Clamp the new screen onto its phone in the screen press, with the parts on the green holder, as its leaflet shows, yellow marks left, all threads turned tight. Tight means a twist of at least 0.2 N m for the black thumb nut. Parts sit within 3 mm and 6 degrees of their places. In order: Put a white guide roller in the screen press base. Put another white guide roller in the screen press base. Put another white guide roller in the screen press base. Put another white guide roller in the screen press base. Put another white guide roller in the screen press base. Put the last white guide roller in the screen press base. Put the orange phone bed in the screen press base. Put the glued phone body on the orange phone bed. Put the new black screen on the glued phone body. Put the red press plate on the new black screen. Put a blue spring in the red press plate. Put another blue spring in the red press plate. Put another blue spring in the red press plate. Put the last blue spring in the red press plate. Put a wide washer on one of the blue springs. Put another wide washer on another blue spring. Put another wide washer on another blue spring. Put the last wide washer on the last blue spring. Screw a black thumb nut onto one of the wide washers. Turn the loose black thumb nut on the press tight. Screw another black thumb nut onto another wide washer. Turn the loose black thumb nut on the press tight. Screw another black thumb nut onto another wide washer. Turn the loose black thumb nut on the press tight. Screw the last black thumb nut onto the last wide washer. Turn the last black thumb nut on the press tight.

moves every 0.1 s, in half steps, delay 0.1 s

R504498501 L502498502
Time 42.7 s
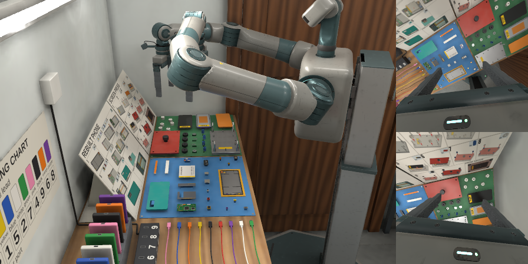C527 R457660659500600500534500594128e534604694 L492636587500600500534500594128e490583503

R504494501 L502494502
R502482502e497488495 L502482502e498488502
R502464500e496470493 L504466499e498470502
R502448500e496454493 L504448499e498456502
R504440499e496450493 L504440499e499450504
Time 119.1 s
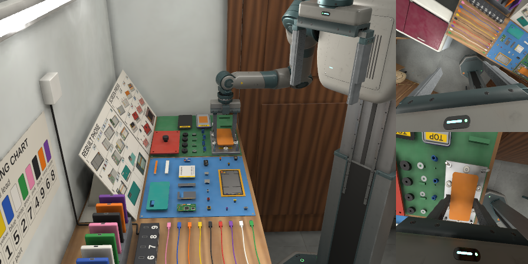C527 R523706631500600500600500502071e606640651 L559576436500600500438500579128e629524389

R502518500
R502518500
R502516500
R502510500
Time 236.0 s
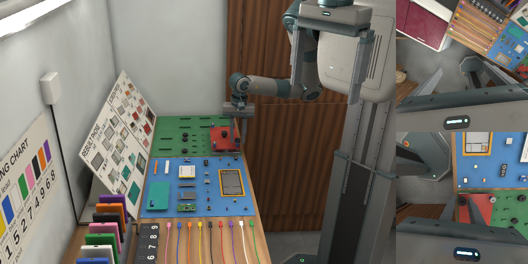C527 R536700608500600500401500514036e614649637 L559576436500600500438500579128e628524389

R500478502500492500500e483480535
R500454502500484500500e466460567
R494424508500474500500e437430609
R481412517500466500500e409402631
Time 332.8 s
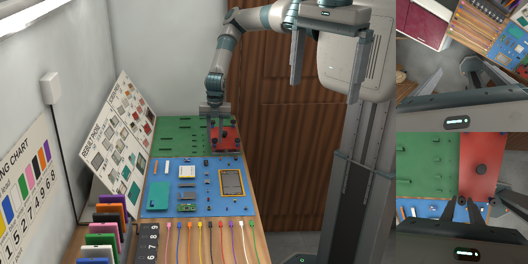C527 R511699608500600501600500502035e537584674 L559576436500600500438500579128e629524389

R504498499500378500500e488494494
R502496502500378500500e495498497
R502498502500378500500e495498497
R502498500500378500500e498500498
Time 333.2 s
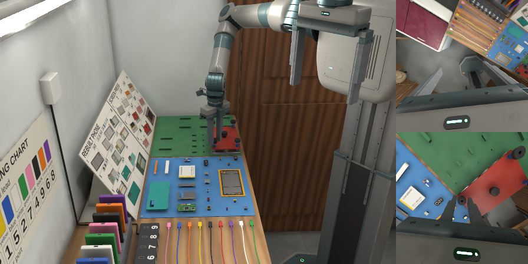C527 R512699608500600500570500572035e534581673 L559576436500600500438500579128e629524389

R502498500500388500500e500504498
R502498500500426500500e502506500
R502496500500476500487
R502496502500542500500
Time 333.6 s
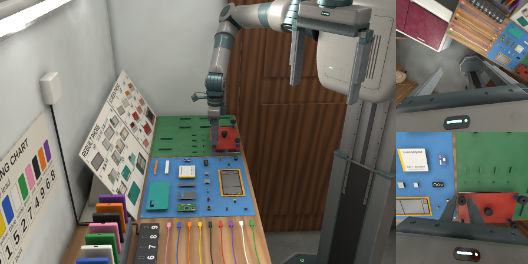C527 R511699608500600500510500599035e534581673 L559576436500600500438500579128e629524389

R504498501500592500500
R504498501500622500500
R504498501500632500500
R504498499500634500500
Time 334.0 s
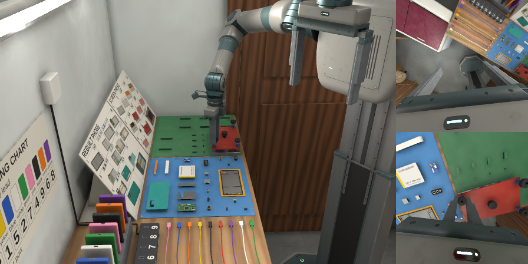C527 R511699608500600500550500587025e544590675 L559576436500600500438500579128e629524389

R504498499500634500500
R504498499500634500500
R504498499500634502500
R504500499500632502500
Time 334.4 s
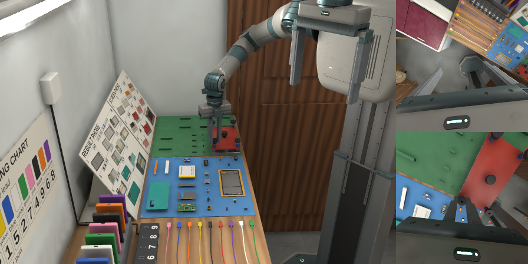C527 R511699608501600500598499521025e559607674 L559576436500600500438500579128e629524389

R504500499500632502500
R502500500498634500500
R502500500498634500500
R502500500500634500500e564598428
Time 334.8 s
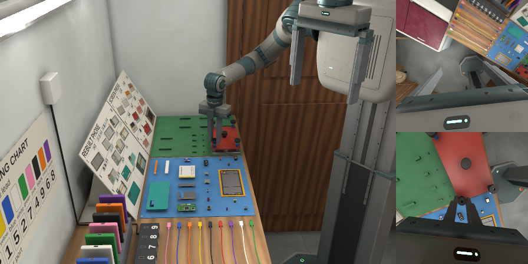C527 R511699608501600501581500442025e572624667 L559576436500600500438500579128e629524389

R502500500500634502500
R502500500500634502500
R502500500500632502500e546592403
R502500500500628500500
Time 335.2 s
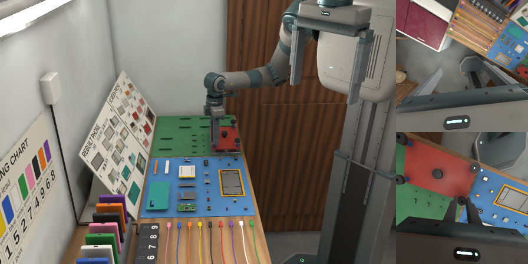C527 R512699608500600500511500401025e583641653 L559576436500600500438500579128e629524389

R502500500500624500500e525562419
R502500502500622500500e513534450
R502500502500622500500e506516474
R502500502500622500500e500506492
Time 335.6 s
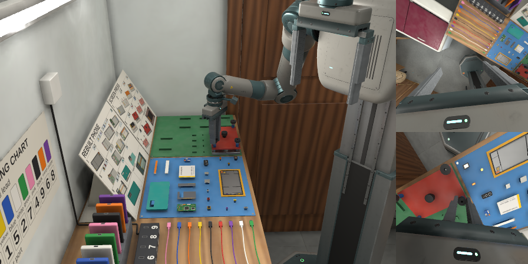C527 R512699608500600500437500422025e588653639 L559576436500600500438500579128e629524389

R502500502500622500500e500502498
R502500502500622500500e498500500
R502500502500620500500e499504496
R502500502500622500500e500508490
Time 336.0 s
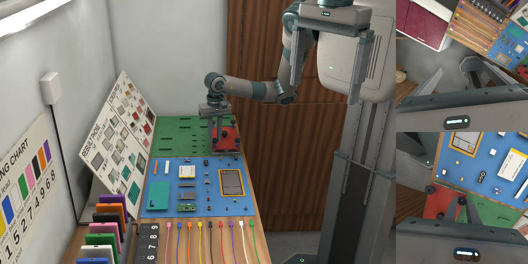C527 R511699608500600500401500487025e588654638 L559576436500600500438500579128e629524389

R502500502500624500500e505526460
R502500502500612500500
R504500501500574500500
hold
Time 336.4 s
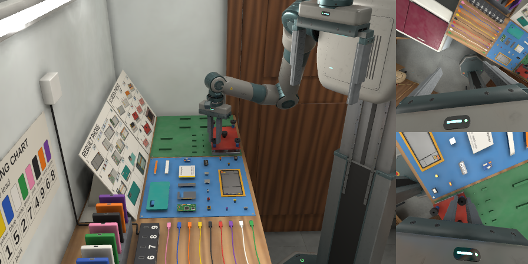C527 R511699608500600500419500558025e589657632 L559576436500600500438500579128e629524389

hold
hold
hold
R504500501500454500510
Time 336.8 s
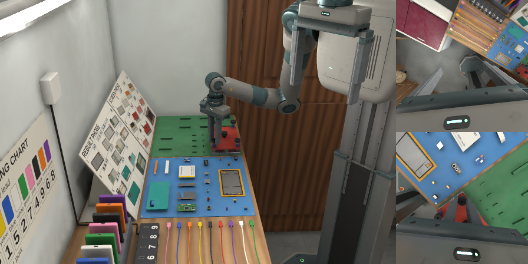C527 R511699608499600500428500570025e590659628 L559576436500600500438500579128e629524389

R504500501500408500500
R504500501500374500500
R504500501502364498500
R502500502502362500500
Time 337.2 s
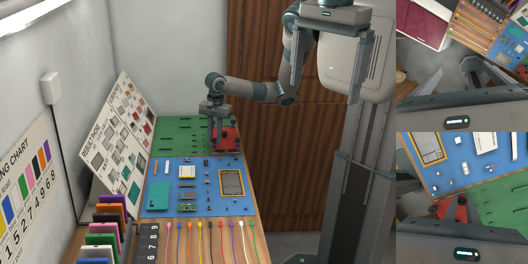C527 R511699608499600500406499533025e588653639 L559576436500600500438500579128e629524389

R502500502502364500500
R502498502500364500500
R504498501498364500500
R504496501498364498500
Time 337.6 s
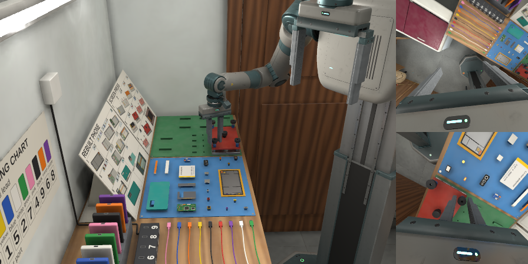C527 R511700608500600501412500452035e580637658 L559576436500600500438500579128e629524389

R502496500498366500500
R502498500500366500500
R504498499500366500500
R502498500500366500500e418398535
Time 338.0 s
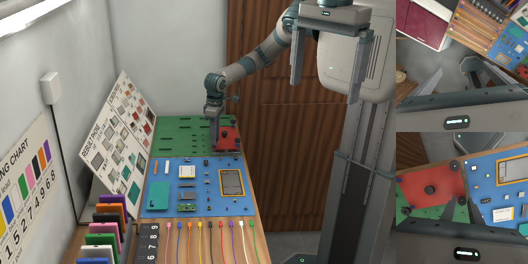C527 R511700608500600500478500403035e569620670 L559576436500600500438500579128e629524389

R502496500498368498500
R502498500498368498500
R504498499498368498500e411404506
R504498499500366500500
